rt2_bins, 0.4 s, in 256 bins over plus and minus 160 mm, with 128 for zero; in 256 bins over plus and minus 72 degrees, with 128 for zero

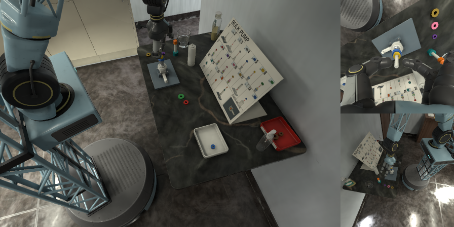R 571 152 902, 0 -1 -100, 72 69 0, 23, tips 0 -25 158, 30 124 157, 0 22 160, -30 122 160. Camera 202 -561 1551, 27 48 -83, 84 -54 -4

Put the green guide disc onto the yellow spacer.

0 127 110 167 128 129 119 199 128 124 128 128 128 128 128 132 128 128 128 128
